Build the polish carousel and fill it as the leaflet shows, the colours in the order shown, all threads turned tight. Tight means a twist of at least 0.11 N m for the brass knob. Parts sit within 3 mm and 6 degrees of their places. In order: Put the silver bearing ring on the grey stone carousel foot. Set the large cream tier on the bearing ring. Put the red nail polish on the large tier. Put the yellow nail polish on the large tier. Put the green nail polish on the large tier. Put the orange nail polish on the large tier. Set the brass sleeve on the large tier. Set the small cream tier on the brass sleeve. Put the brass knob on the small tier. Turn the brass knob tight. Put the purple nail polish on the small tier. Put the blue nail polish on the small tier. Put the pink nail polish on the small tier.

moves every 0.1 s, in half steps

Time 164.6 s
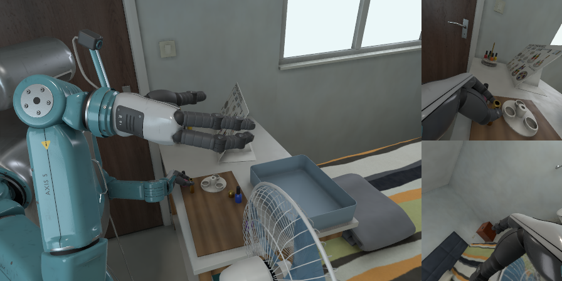C530 R502543340584518550550506414096t515488623i521606624m504606625e448600307 L471685486575555537545500411005t515468624i516440625m506457572e380670470

L500456504t501490497i501510497m500500497
L500438512502500500500i502510497m500500497
L503434536502498500500m500500497
L507444568500494500500m500500497e521500534
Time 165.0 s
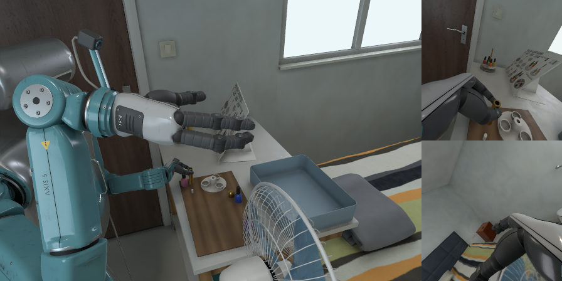C530 R502543339585518550550506414096t515488623i521606624m504606625e448600307 L471673491574555538546500411005t515467624i516440625m506456568e381670470

L510454594500492500500e523500548
L510460604500492500500t502490498m500500497e521498550
L508462606500490500500e521496548
L508464608502490500500e523492550
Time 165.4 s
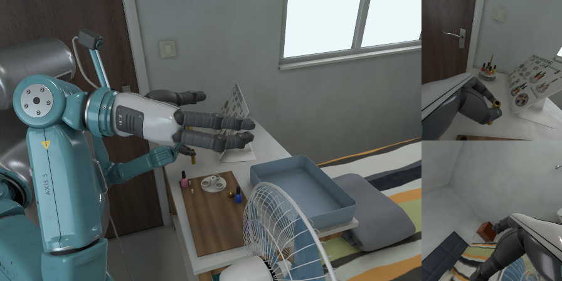C530 R502543340584518550550506414096t515488623i521606624m504606625e448600307 L473665513571556543551500414005t515467624i516440625m507456565e386670481

L508464608502490500500m500499498e523490550
L504464608500492500500e521488550
L500464608500492498500e519486552
L494464608500490500500e515484552
